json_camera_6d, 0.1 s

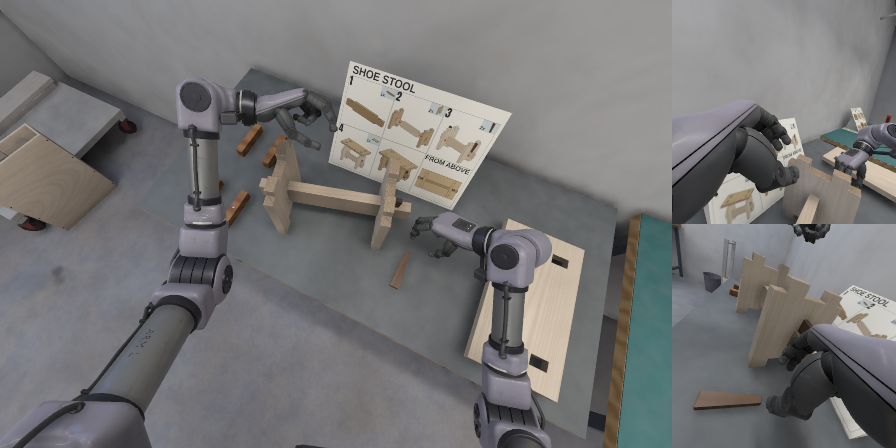R 224 50 701, -30 38 87, -63 -77 12, 47, tips 15 16 124, 23 78 125, 5 78 126, -11 40 66, -27 38 60. L -26 -181 562, 71 57 42, -67 73 13, 32, tips 15 -23 124, 23 -71 125, 5 -71 126, -11 -40 66, -27 -38 59. Base. Camera 781, 0 -36 -93
{"right": {"position": [0.224, 0.050, 0.701], "rotation": [-0.716, 0.516, -0.470, -0.631, -0.766, 0.121], "gripper": 0.047, "thumb": [0.015, 0.016, 0.124], "index": [0.023, 0.078, 0.125], "middle": [0.005, 0.078, 0.126], "ring": [-0.011, 0.040, 0.066], "little": [-0.027, 0.038, 0.060]}, "left": {"position": [-0.026, -0.181, 0.562], "rotation": [0.228, 0.373, -0.899, -0.671, 0.729, 0.133], "gripper": 0.032, "thumb": [0.015, -0.023, 0.124], "index": [0.023, -0.071, 0.125], "middle": [0.005, -0.071, 0.126], "ring": [-0.011, -0.040, 0.066], "little": [-0.027, -0.038, 0.059]}, "base": [0.000, 0.000, 0.000]}

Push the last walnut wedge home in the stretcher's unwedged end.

{"right": {"position": [0.217, 0.067, 0.712], "rotation": [-0.644, 0.639, -0.422, -0.740, -0.659, 0.132], "gripper": 0.047, "thumb": [0.015, 0.016, 0.124], "index": [0.023, 0.078, 0.125], "middle": [0.005, 0.078, 0.126], "ring": [-0.012, 0.041, 0.066], "little": [-0.027, 0.038, 0.059]}, "left": {"position": [-0.035, -0.174, 0.563], "rotation": [0.199, 0.448, -0.872, -0.651, 0.725, 0.224], "gripper": 0.033, "thumb": [0.015, -0.023, 0.124], "index": [0.023, -0.070, 0.125], "middle": [0.005, -0.071, 0.126], "ring": [-0.011, -0.040, 0.067], "little": [-0.027, -0.038, 0.060]}, "base": [0.000, 0.000, 0.000]}
